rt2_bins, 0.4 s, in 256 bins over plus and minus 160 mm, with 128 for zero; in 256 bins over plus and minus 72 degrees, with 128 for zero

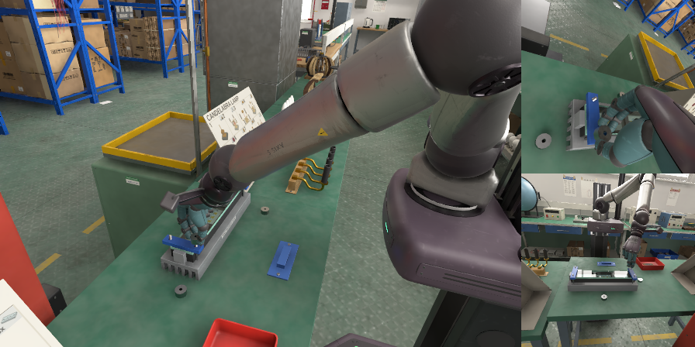R 529 134 929, 0 0 -100, 87 -50 0, 17, tips 15 28 124, 24 59 126, 6 60 126, -10 43 56, -22 42 51. Base. Camera 258 587 1376, 24 -84 -49, -95 -30 4

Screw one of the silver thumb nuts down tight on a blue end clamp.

0 129 128 121 128 128 128 250 128 128 128 128 128 128 128 128 128 128 128 128 128 128 128 128 128 128
